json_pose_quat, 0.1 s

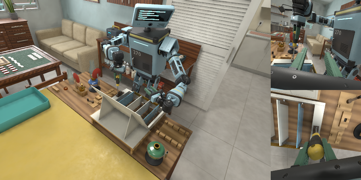R 488 63 264, 1 0 -100, 39 -92 0, 33. L 437 340 281, -27 -96 8, -96 27 -2, 46. Base. Camera 1250 805 942, -65 -47 -59, -63 78 7
{"right": {"position": [0.488, 0.063, 0.264], "rotation": [0.001, 0.980, 0.199, 0.003], "gripper": 0.033}, "left": {"position": [0.437, 0.340, 0.281], "rotation": [0.584, 0.403, -0.544, 0.448], "gripper": 0.046}, "base": [0.000, 0.000, 0.000]}

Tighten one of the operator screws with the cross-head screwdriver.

{"right": {"position": [0.487, 0.063, 0.264], "rotation": [0.000, 0.906, 0.424, 0.003], "gripper": 0.000}, "left": {"position": [0.437, 0.340, 0.280]}}
